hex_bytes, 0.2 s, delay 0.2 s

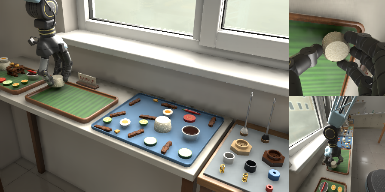R -345 468 1082, 5 99 9, 45 -10 89, 51, tips 0 -39 176, 30 21 178, 0 35 178, -30 11 178. Camera 1336, 1 45 89, 100 -2 0

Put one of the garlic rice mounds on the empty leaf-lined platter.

7F9807809800800801B08800800800800800800800800800800800800
